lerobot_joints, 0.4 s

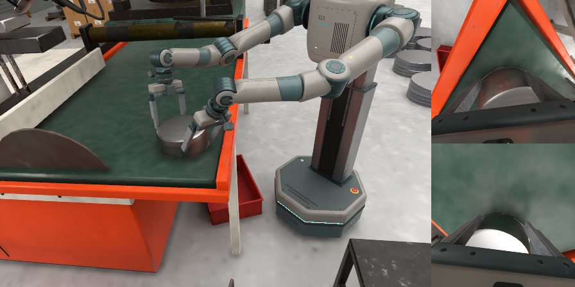R joints 73 11 -29 40 41 -96 -81, 858 -225 1007, 15 18 -97, -99 -1 -16, 115. L joints 80 5 -72 41 -95 69 120, 854 -26 1003, 21 -43 -88, 98 3 22, 115. Torso joints 772. Camera 1271 696 1612, -45 -66 -60, -79 61 -8
{"right_j1.pos": 72.9, "right_j2.pos": 11.1, "right_j3.pos": -28.9, "right_j4.pos": 39.8, "right_j5.pos": 41.1, "right_j6.pos": -96.4, "right_j7.pos": -80.5, "right_grip.pos": 90, "left_j1.pos": 80.2, "left_j2.pos": 5.1, "left_j3.pos": -71.8, "left_j4.pos": 40.7, "left_j5.pos": -94.6, "left_j6.pos": 68.9, "left_j7.pos": 120.0, "left_grip.pos": 90, "t1.pos": 772.3}

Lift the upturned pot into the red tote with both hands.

{"right_j1.pos": 72.4, "right_j2.pos": 10.7, "right_j3.pos": -27.4, "right_j4.pos": 39.7, "right_j5.pos": 44.3, "right_j6.pos": -99.7, "right_j7.pos": -83.2, "right_grip.pos": 90, "left_j1.pos": 81.1, "left_j2.pos": 4.8, "left_j3.pos": -72.7, "left_j4.pos": 41.5, "left_j5.pos": -93.1, "left_j6.pos": 75.4, "left_j7.pos": 126.6, "left_grip.pos": 90, "t1.pos": 772.2}
